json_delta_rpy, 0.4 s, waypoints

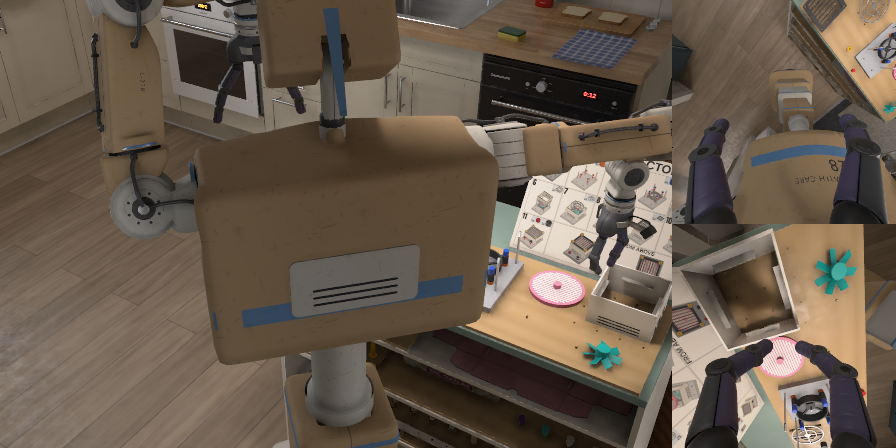R 179 -628 153, 0 0 -100, -40 92 0, 25, tips 0 -21 146, 0 21 147. L 275 72 558, 0 0 -100, 0 -100 0, 126, tips 0 75 146, 0 -74 147. Base. Camera -952 204 1148, 81 -18 -56, -23 -97 -2

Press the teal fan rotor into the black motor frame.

{"right": {"position": {"x": -126.4, "y": 47.2, "z": -79.6}, "grip": 0.31, "thumb": {"thumb_x": 0.0, "thumb_y": -7.0, "thumb_z": 0.0}, "index": {"index_x": 0.0, "index_y": 7.0, "index_z": 0.0}}, "left": {"position": {"x": 0.0, "y": -0.2, "z": 0.0}}, "base": {"forward": 0.1, "left": 0.1, "turn_left": 0.0}}
